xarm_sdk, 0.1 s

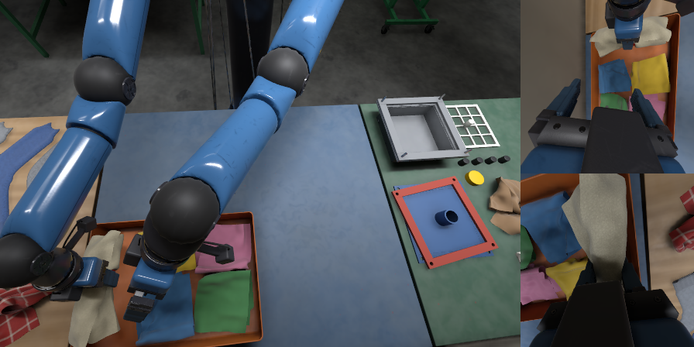R 759 -316 107, 16 1 -99, 5 -100 0, 45. L 756 -157 251, 37 -43 -82, -90 7 -44, 94. Base. Camera 738 10 704, -39 5 -92, 0 100 6
right.set_servo_cartesian([759.4, -316.1, 106.5, 179.9, -9.1, 3.0])
right.set_gripper_position(405)
left.set_servo_cartesian([755.6, -157.3, 251.1, -151.9, -21.1, -105.5])
left.set_gripper_position(850)
base.move(0.0, 0.0, 0.0)

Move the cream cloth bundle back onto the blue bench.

right.set_servo_cartesian([758.8, -315.8, 129.0, 180.0, -9.1, 2.9])
right.set_gripper_position(381)
left.set_servo_cartesian([756.0, -157.4, 273.6, -151.8, -21.2, -105.5])
